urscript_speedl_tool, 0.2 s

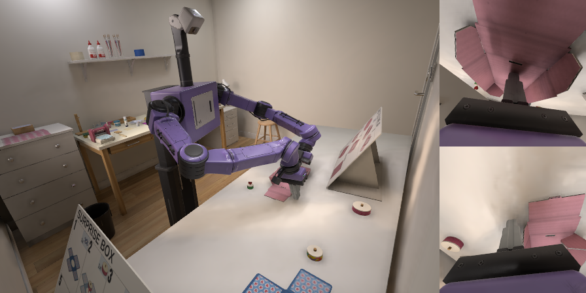R 255 526 728, 21 98 4, -75 13 65, 0. L 290 532 889, -48 79 -39, 74 14 -65, 0. Camera 552, -3 37 93, 100 9 0

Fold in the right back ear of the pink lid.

speedl(in_tool([-0.039, 0.072, -0.002, -0.14, -0.02, 0.02]), a=5) # right
rq_move(254) # right
speedl(in_tool([0.000, 0.000, 0.000, 0.00, 0.00, 0.00]), a=5) # left
rq_move(254) # left
